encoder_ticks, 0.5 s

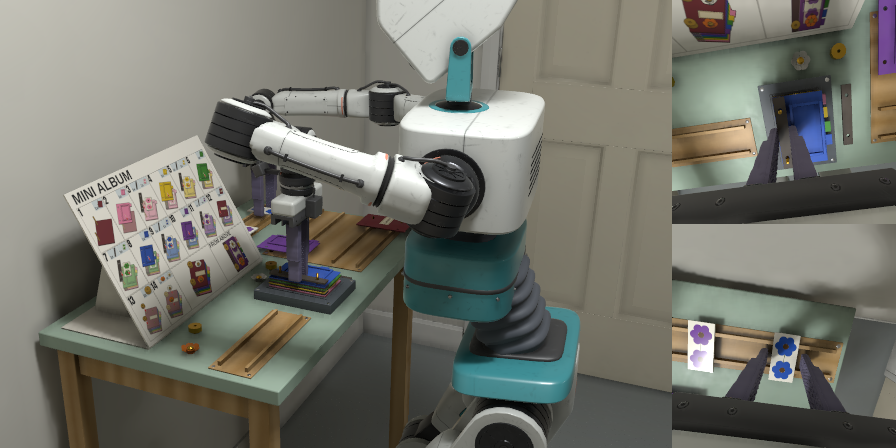R joints 85 38 -87 45 87 -87 12, 607 -395 12, 0 0 -100, -8 -100 0, 52. L joints 109 14 -110 109 -77 70 -95, 361 12 47, 0 0 -100, -8 -100 0, 17. Torso joints 296. Base. Camera -188 1409 728, 30 -88 -36, -95 -32 0
3015,2477,1056,2564,3041,1060,2188,52,3288,2205,801,3291,1176,2849,969,17,296,0,0,2048

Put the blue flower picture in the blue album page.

3018,2478,1057,2567,3040,1055,2189,36,3292,2208,805,3293,1180,2853,968,32,296,0,0,2048
